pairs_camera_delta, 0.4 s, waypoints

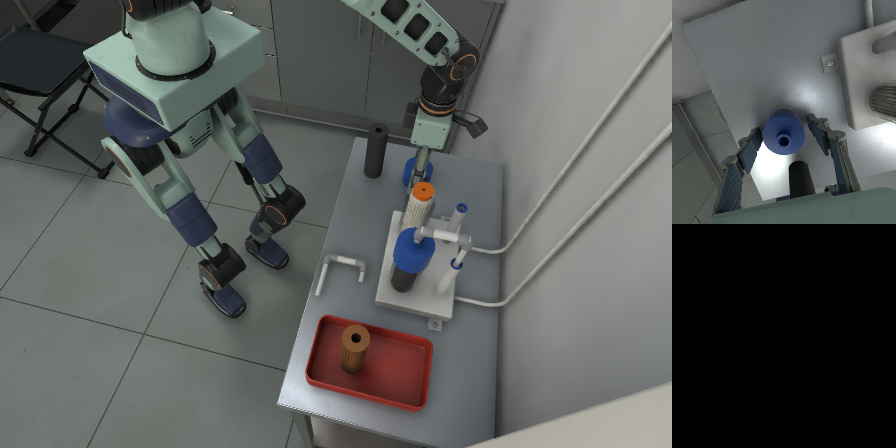R 173 -111 886, -2 54 84, -26 81 -53, 78. Base. Camera 709, 2 -54 -84

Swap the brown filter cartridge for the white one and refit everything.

position x=+0 y=+0 z=+0 grip=-39 | base forward=+0 left=+0 turn_left=+0.0
